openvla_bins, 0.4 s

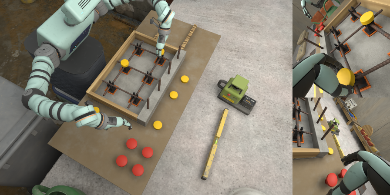R -122 128 901, -1 47 88, 99 -10 6, 81, tips 13 -11 103, 18 90 104, 3 89 106. L 77 -259 1174, 7 32 95, 23 -93 29, 39, tips 12 -12 105, 17 -63 105, 4 -63 105. Base. Camera 1217, 0 -47 -88

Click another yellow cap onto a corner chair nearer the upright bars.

128 128 128 128 128 128 255 128 128 128 128 128 128 128 128 128 129 133 129 128 128 128 77 128 128 128 128 128 128 128 128 128 128 128 128
